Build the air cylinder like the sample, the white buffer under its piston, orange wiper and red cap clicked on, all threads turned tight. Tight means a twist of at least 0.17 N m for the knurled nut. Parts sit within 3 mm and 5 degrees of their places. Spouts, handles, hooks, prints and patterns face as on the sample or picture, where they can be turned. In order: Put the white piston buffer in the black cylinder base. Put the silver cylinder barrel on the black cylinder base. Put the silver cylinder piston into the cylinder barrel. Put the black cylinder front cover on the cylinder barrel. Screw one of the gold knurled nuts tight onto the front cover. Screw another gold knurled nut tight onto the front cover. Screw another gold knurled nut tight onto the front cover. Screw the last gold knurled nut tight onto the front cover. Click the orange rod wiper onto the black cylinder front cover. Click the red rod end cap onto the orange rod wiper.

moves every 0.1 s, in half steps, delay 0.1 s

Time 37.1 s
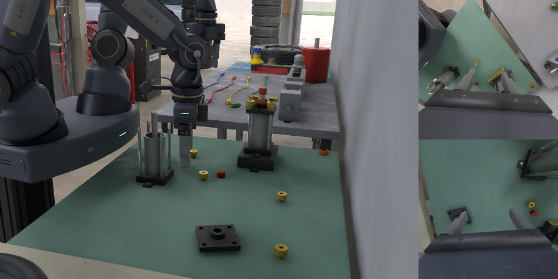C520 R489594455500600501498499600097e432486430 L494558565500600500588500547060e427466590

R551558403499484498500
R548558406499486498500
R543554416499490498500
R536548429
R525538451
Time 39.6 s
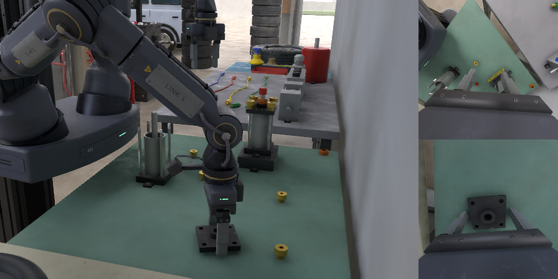C520 R504621427500600501487499599097e445511419 L494558565500600500588500547060e427466590

hold
R498498501499500498460
R498498501500500500460
R498498501500500500460
hold
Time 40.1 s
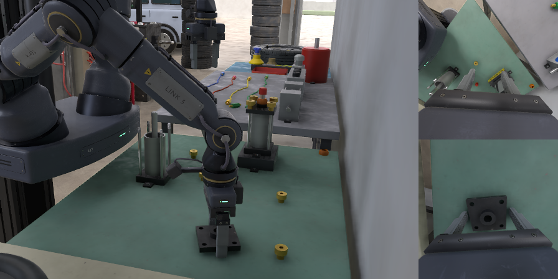C520 R504622427500600500487500599097e445512419 L494558565500600500588500547060e427466590

R497500499500500500460
R497500499500500500460
R497500499500500500490
R497500499500500500490
R498500501500502500490
hold
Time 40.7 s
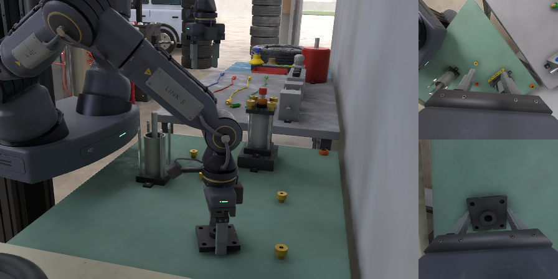C520 R504622427500600500487500599080e445512419 L494558565500600500588500547060e427466590

R498500501500500500500
hold
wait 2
R493478508
R486452524500502500500
R475428549500506500500
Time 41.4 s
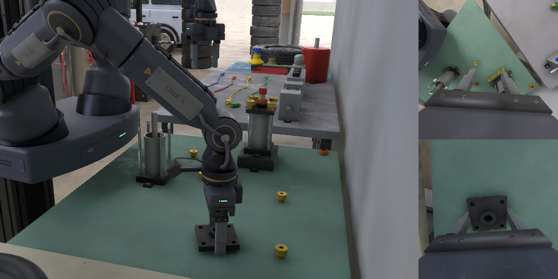C520 R503621428500600500487500599080e445511419 L494558565500600500588500547060e427466590

R460416573500510500500
R452412586500514500500e464424534
R450414590500516500500
R450420587501516502500
R451418589501518502500
